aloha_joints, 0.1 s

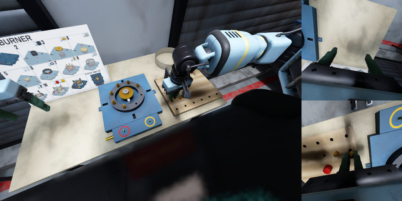R joints 119 55 -99 127 -95 83 -108, 402 -229 42, 0 0 -100, 1 100 0, 13. L joints 125 59 -89 110 96 -95 50, 479 303 137, 0 0 -100, 1 100 0, 87. Torso joints 386. Base. Head -22 58. Camera 186 -26 449, 49 -20 -85, -37 -93 0
[2.183, 1.031, -1.555, 1.914, 1.669, -1.658, 0.881, 0.79, 2.083, 0.968, -1.731, 2.223, -1.652, 1.450, -1.876, 0.11, 0.386, 0.000, 0.000, 0.000, -0.384, 1.011]

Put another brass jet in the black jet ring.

[2.182, 1.031, -1.556, 1.913, 1.669, -1.657, 0.880, 0.79, 2.105, 0.848, -1.687, 2.180, -1.596, 1.488, -1.805, 0.00, 0.386, 0.000, 0.000, 0.000, -0.382, 1.011]
